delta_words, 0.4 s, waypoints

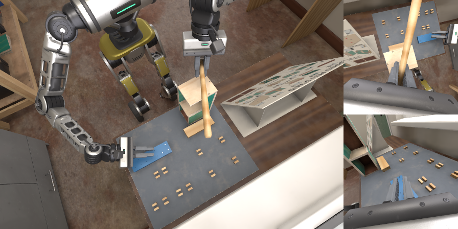R -128 710 103, 90 42 8, 8 0 -100, 12. L 62 475 313, 0 95 -32, -100 -1 -1, 12. Base. Camera 806, -6 94 34, 100 6 0

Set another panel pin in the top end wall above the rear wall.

R right 3 down 41 away 3 ccw 1 tipright 1 L up 1 tipleft 1 close 12 B500500500
